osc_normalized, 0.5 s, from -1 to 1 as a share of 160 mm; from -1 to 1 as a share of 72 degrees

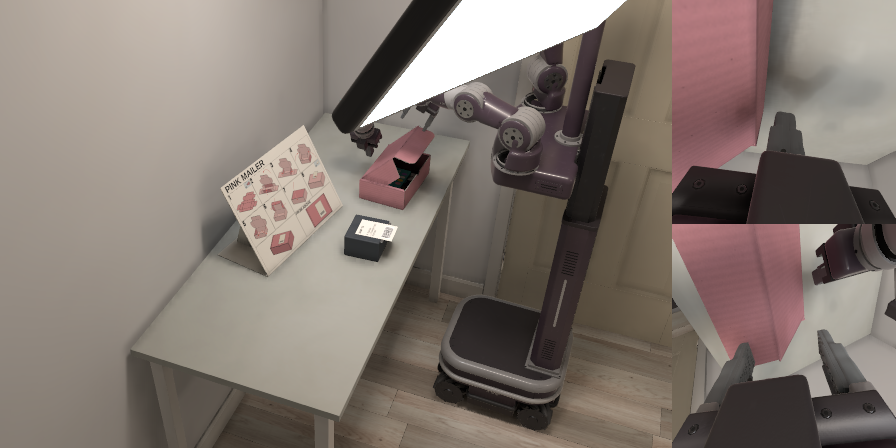R 437 -43 242, 38 -12 -92, 93 1 38, 72. L 587 -29 92, -1 -44 -90, 100 -4 1, 0. Base. Camera -169 2042 1461, 31 -73 -61, -92 -39 0

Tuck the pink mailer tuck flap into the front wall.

[-0.108, 0.024, -0.308, 0.003, -0.035, -0.009, -0.53, -0.091, 0.008, -0.181, -0.006, -0.001, -0.012, 1.00, 0.000, 0.000, 0.000]
